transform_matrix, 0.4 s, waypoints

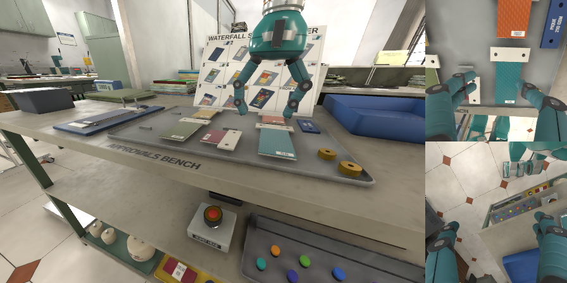R 286 -241 256, 0 -1 -100, 0 100 -1, 126, tips 0 -75 146, 12 74 147, -12 74 147. L 448 174 68, 0 0 -100, 37 -93 0, 68, tips 0 43 145, 12 -42 147, -12 -43 147. Base. Camera 161 61 139, 66 60 -45, 67 -74 0
right matrix: -1.000 0.002 -0.004 0.286 0.002 1.000 -0.009 -0.241 0.004 -0.009 -1.000 0.256; gripper: 0.126; thumb: 0.000 -0.075 0.146; index: 0.012 0.074 0.147; middle: -0.012 0.074 0.147
left matrix: 0.930 0.368 -0.003 0.448 0.368 -0.930 0.004 0.174 -0.001 -0.005 -1.000 0.068; gripper: 0.068; thumb: 0.000 0.043 0.145; index: 0.012 -0.042 0.147; middle: -0.012 -0.043 0.147
base: 0.000 0.000 0.000

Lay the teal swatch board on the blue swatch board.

right matrix: -1.000 0.002 -0.004 0.286 0.002 1.000 -0.009 -0.240 0.004 -0.009 -1.000 0.256
left matrix: 0.927 0.376 -0.004 0.451 0.376 -0.927 -0.009 0.168 -0.006 0.007 -1.000 0.065; middle: -0.012 -0.042 0.147
